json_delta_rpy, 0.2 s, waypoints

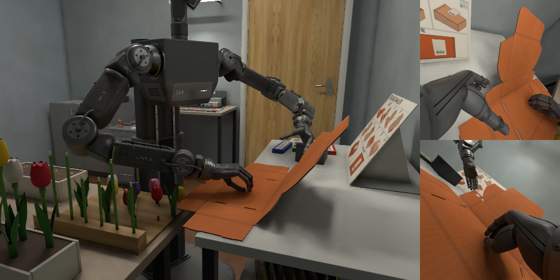R 443 -82 62, 38 42 -82, 55 61 57, 3, tips 13 38 101, 18 53 106, 3 53 105, -10 53 102, -23 55 92. L 453 173 152, -18 -89 -42, -91 -1 41, 81, tips 13 10 103, 18 -88 105, 4 -89 106, -10 -90 102, -23 -88 86. Base. Camera 986 -755 413, -70 68 -23, 70 72 0

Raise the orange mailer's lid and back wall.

{"right": {"position": {"x": 0.0, "y": -0.9, "z": -7.7}, "rotation": {"roll": -0.5, "pitch": 0.5, "yaw": 0.0}, "grip": 0.53, "thumb": {"thumb_x": 0.0, "thumb_y": -40.6, "thumb_z": 3.9}, "index": {"index_x": 0.0, "index_y": -0.3, "index_z": 0.1}, "middle": {"middle_x": 0.1, "middle_y": -0.1, "middle_z": -0.4}, "ring": {"ring_x": 0.0, "ring_y": -0.3, "ring_z": 0.0}, "little": {"little_x": 0.1, "little_y": -0.1, "little_z": 0.0}}, "left": {"position": {"x": 0.7, "y": 1.5, "z": -0.1}, "rotation": {"roll": 0.3, "pitch": -0.1, "yaw": -0.3}, "thumb": {"thumb_x": 0.0, "thumb_y": -0.1, "thumb_z": 0.0}, "index": {"index_x": -0.2, "index_y": -0.4, "index_z": 0.0}, "middle": {"middle_x": -0.4, "middle_y": 0.0, "middle_z": -1.0}, "ring": {"ring_x": -0.1, "ring_y": 0.2, "ring_z": 0.0}, "little": {"little_x": -0.4, "little_y": -0.1, "little_z": -0.1}}, "base": {"forward": 0.1, "left": -0.1, "turn_left": 0.0}}
